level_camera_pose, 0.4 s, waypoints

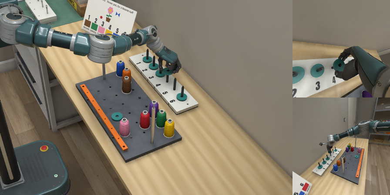R 135 1240 1594, -1 100 0, 99 1 -11, 43, tips 15 16 124, 24 73 126, 6 75 125, -10 42 56, -22 42 51. Base. Camera 2140, 2 67 75, 100 -2 0
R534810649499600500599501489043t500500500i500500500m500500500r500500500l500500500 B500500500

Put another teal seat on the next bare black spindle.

R534823649499600500599501489028t500508499i500496499m500496499r499500501
